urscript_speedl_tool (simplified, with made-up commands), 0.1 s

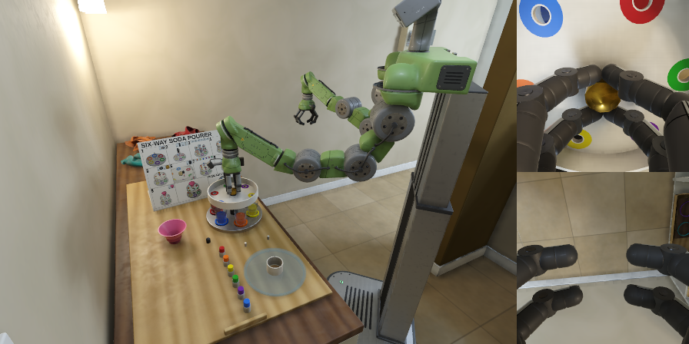R 274 525 1618, 0 100 0, -95 0 -32, 34, tips 19 -25 130, 18 25 130, -18 24 130, -18 -25 130. L -107 580 965, 1 100 0, -25 0 97, 0, tips 19 6 145, 18 -9 145, -18 -7 145, -18 8 145. Base. Camera 719, -1 46 89, 100 1 0

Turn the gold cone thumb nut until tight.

right: speedl(in_tool([0.000, 0.000, 0.000, 0.00, 0.00, 0.00]), a=5)
right: rq_move(186)
right: set_thumb([0.000, 0.000, 0.000])
right: set_index([0.000, 0.000, 0.000])
right: set_middle([0.000, 0.000, 0.000])
right: set_ring([0.000, 0.000, 0.000])
left: speedl(in_tool([0.001, 0.000, -0.011, 0.00, 0.00, 0.00]), a=5)
left: rq_move(255)
left: set_thumb([-0.001, 0.062, 0.023])
left: set_index([0.000, -0.076, 0.031])
left: set_middle([0.000, -0.070, 0.030])
left: set_ring([0.000, 0.078, 0.033])
set_base([0.000, 0.000, 0.00])
